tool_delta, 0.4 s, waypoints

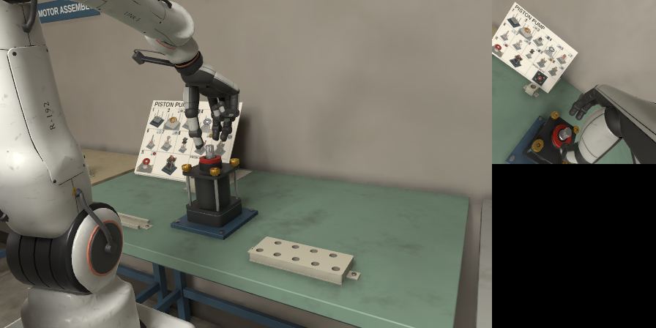R -103 203 959, 0 100 0, 51 0 86, 66, tips 21 23 176, 33 110 178, 9 111 178, -14 57 93, -31 56 84. Base. Camera 432, -2 28 96, 100 5 0

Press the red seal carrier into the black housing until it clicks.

R500501435500500500501t500500500i501500500m500500500r500500500l501500500 B500500500
